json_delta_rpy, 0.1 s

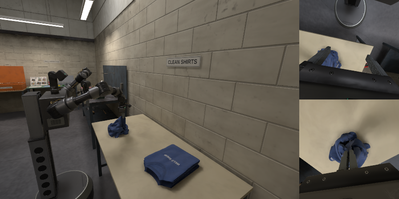R 627 -161 196, 9 9 -99, -49 -86 -12, 4. L 313 51 323, 0 0 -100, 0 100 0, 110. Base. Camera 203 -1465 722, 48 85 -24, 87 -49 2

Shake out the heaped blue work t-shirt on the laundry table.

{"right": {"position": {"x": -1.3, "y": 2.5, "z": 8.9}, "rotation": {"roll": -0.2, "pitch": -1.8, "yaw": 3.7}, "grip": 0.05}}
